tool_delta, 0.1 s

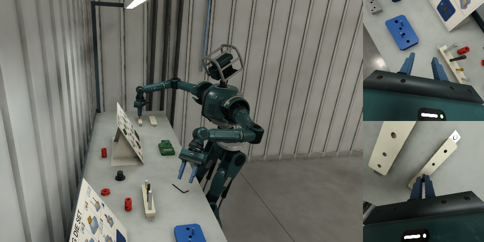R -308 757 2133, 0 100 0, -42 0 -91, 9. L 52 638 1005, -29 77 -56, -88 2 48, 44. Base. Camera 817, 2 35 94, 100 -6 0

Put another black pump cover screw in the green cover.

R501502478500500498492 L500500500 B500500500
